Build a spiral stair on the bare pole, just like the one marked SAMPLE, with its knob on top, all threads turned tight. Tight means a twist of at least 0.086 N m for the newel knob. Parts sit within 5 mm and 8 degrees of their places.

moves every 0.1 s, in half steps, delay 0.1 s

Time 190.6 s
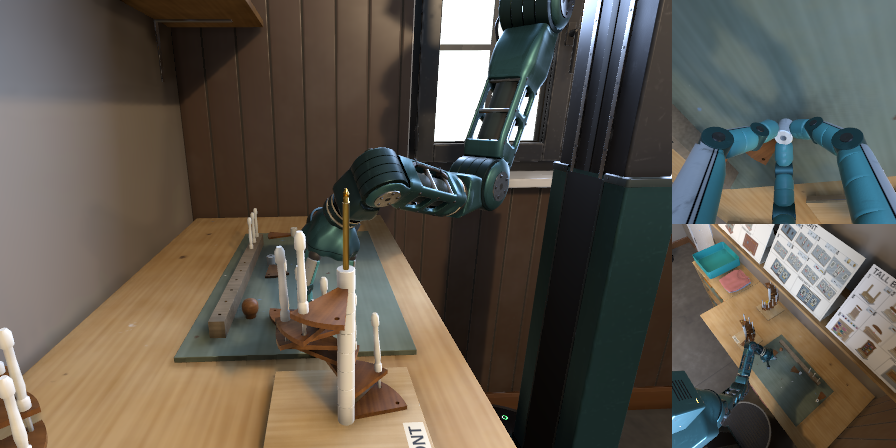C517 R493576395474597498554513417012t500485652i513508652m488507652e567533424

R500474500
R501468496500498500500
R500466488500494498500
R503460473498488498500
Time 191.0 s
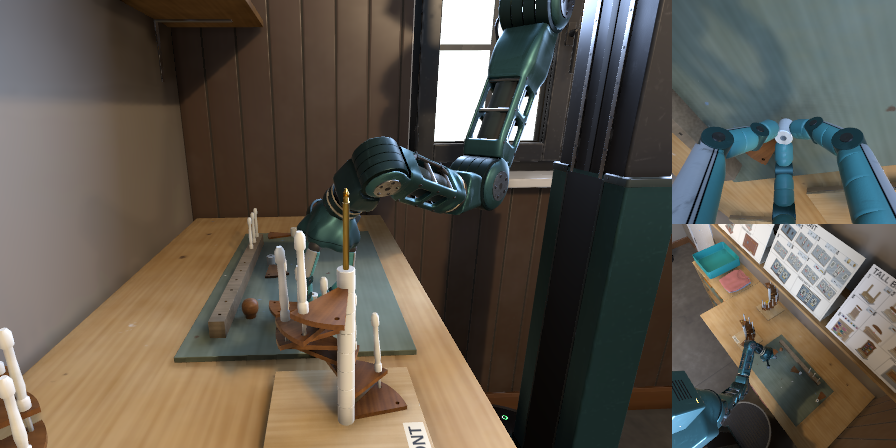C517 R493572395474596498554513417012t500485652i513508652m488507652e567533424

R503450457494480499500
R504430441492472499500
R503414433492464499500
R503400429490458501500
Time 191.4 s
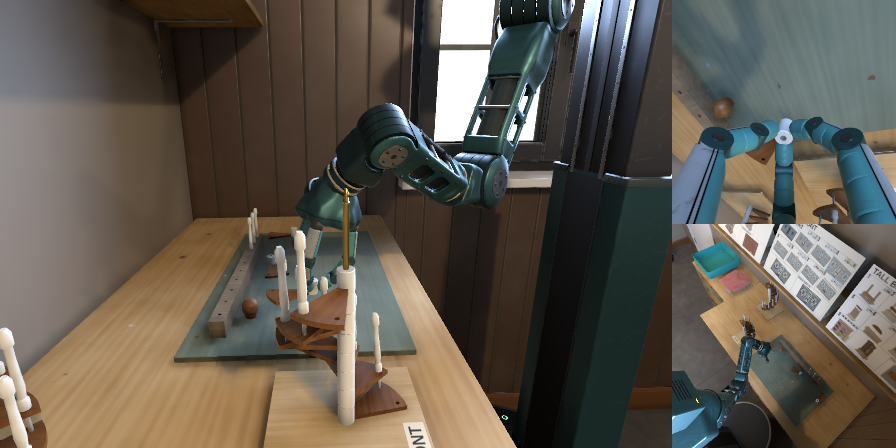C517 R493561386476597491566509425012t500485652i513508652m488507652e565531420

R503392431490454503500
R502390435493452505500
R502390437497450506500
R504394437501450508500
